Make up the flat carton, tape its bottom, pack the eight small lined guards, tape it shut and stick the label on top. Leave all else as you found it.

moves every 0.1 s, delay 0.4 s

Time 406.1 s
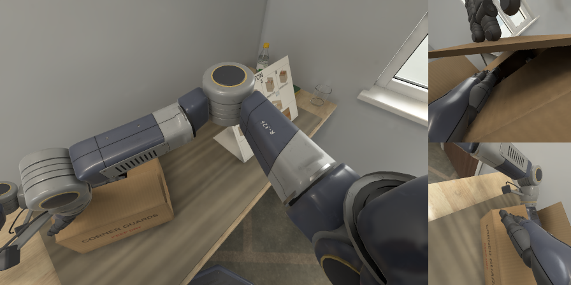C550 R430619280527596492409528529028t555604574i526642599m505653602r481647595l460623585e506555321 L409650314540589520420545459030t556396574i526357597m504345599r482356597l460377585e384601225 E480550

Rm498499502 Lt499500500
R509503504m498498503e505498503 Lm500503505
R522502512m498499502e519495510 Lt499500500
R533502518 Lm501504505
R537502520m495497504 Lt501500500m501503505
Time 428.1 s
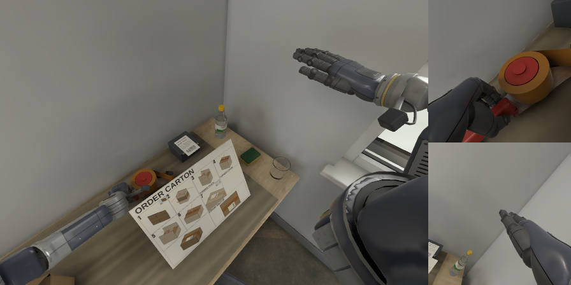C550 R559572344467582547452443567029t555604574i527644596m504653602r483645597l460623585e596613270 L409696332498600508552508415015t519468624i521437626m504439625r487442621l473444609e394608244 E480550

L499489512508512508500t497459477r501504499l501501500
L501488512509511509500
L501487512509510509500
L502487511509510508500
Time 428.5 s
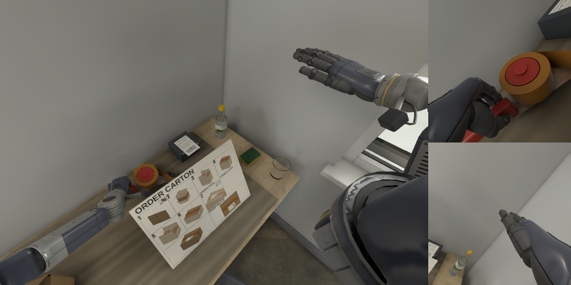C550 R559572344467582547452443567029t555604574i527644596m504653602r483645597l460623585e596613269 L408693338490598519536521409015t518468624i521437626m504439625r487442621l473444609e393607243 E480550

L503486511510511508500
L505486511510511509500e504505498
L505487510509510509500
L506486510509510508500t498458477i498526488l501503499
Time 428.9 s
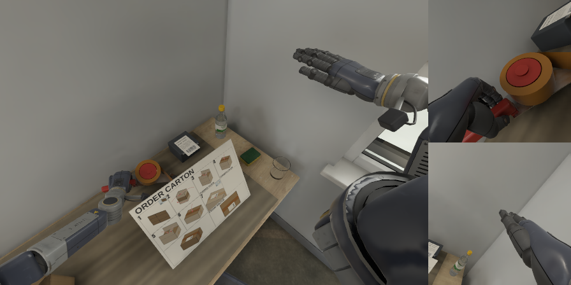C550 R559572344467582547452443567029t555604574i527644596m504653602r483645597l460623585e596613269 L407687345480592534515537408015t517468624i521438626m504439625r488441621l473443609e394609242 E480550

L507486510509510508500
L509486509509511508500
L510486508509511509500
L510486508509510509500t498456477i496523489m501512494
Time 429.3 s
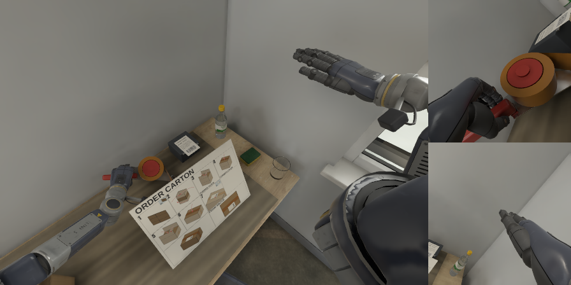C550 R559572344467582547452443567029t555604574i527644596m504653602r483645597l460623585e596613269 L409682351475583549494550413015t516469624i521438626m504439625r488441622l473442610e395610241 E480550

L511486507509510508500
L511487507509511508500t500456477l502505498
L512487506509511509500
L514487505510510508500
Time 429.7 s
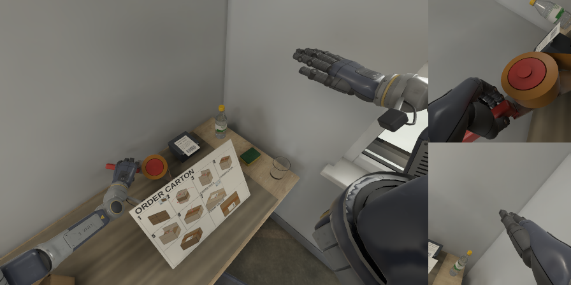C550 R559572344467582547452443567029t555604574i527644596m504653602r483645597l460623585e596613269 L412677355473574562477557421015t516470624i524440625m504440625r488441622l473442610e395609243 E480550

L514488504510510508500i504524489l503503499
L515488503509510508500
L515488503508510508500
L515489502509510508500
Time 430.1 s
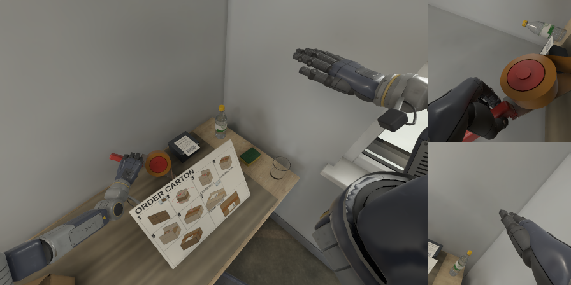C550 R559572344467582547452443567029t555604574i527644596m504653602r483645597l460623585e596613269 L417671359475562575457562435015t513470624i516440625m504440625r488440622l472442609e394606249 E480550

L515490501509510508500
L517490500509511508500
L517490500509511508500
L517491499508510508500
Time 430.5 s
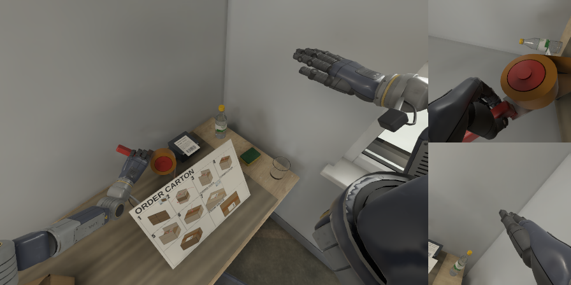C550 R559572344467582547452443567029t555604574i527644596m504653602r483645597l460623585e596613269 L425665362481546587437562453015t513470624i517440625m504440625r488440622l472442609e396603254 E480550

L517491498508510508500
L517492497509510508500
L518493497509510508500t503456477l502503499
L518493496509510508500
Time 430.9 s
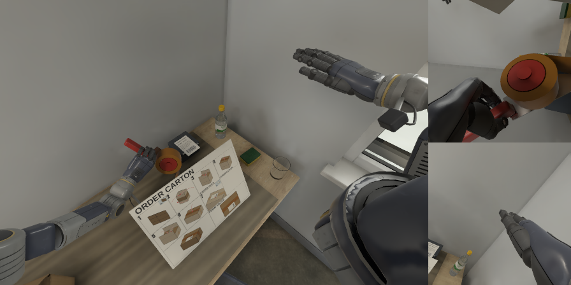C550 R559572344467582547452443567029t555604574i527644596m504653602r483645597l460623585e596613269 L433661363491532594423558473015t513470624i517440625m504440625r488440622l472442609e398602259 E480550

L518494495509510508500e508501507
L518494495508510508500e506502504
L517493495508510508500e506500505
L514490495508509507500
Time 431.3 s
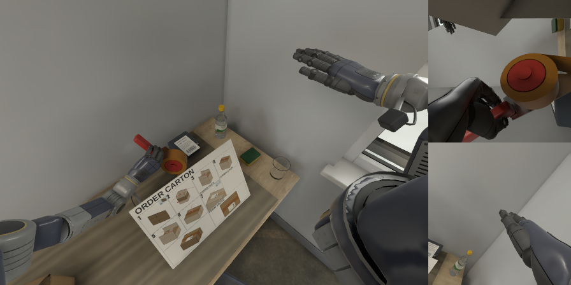C550 R559572344467582547452443567029t555604574i527644596m504653602r483645597l460623585e596613269 L441658363503520598413549492015t513470624i517440625m504440625r488440622l472442609e401601263 E480550

L511487496506507505500
L506491497503504503500
L502496497t504456477m500511495r500505498l501503499
L500498498
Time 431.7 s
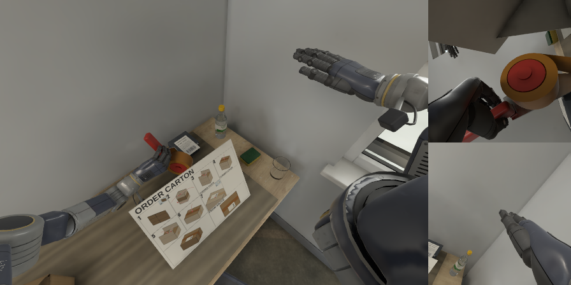C550 R559572344467582547452443567029t555604574i527644596m504653602r483645597l460623585e596613269 L449655361516508598408537512015t513470624i517440625m504440625r488440622l472441609e403601265 E480550

hold
hold
hold
L499498498
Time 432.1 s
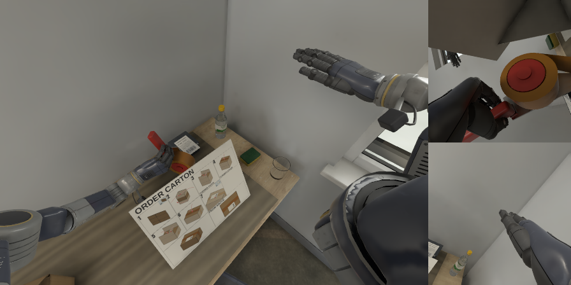C550 R559572344467582547452443567029t555604574i527644596m504653602r483645597l460623585e596613269 L452653360520505598407532518015t513470624i517440625m504440625r487440622l471442609e402598267 E480550

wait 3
L500484498
L501469498
L500459497500501499500
L500454495500501498500
L499448494500501497500
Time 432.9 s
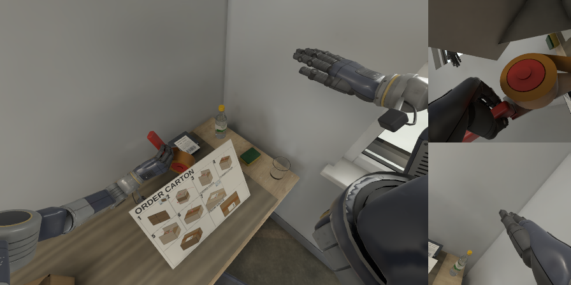C550 R559572344467582547452443567029t555604574i527644596m504653602r483645597l460623585e596613269 L452652360520505598407532518015t513470624i517440625m503440625r487440621l471442609e402598267 E480550

L499446493500502497500
L499446494500502497500
L499446494500501497500t505456477i503524489r500504499l502504499e484467489
L499445494500501497500e486468488
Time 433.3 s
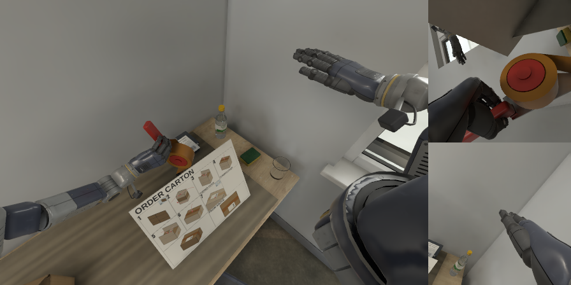C550 R559572344467582547452443567029t555604574i527644596m504653602r483645597l460623585e596613269 L452637360521505598407533518015t513470624i517440625m503440625r487440621l471442609e393587264 E480550

L500446493499501497500e489467489
L503449491500501497500i500521491r501505498l501504499e492471490
Re499500500 L506452488500501497500e493474489
L510457486500502497500i497518493e494478488
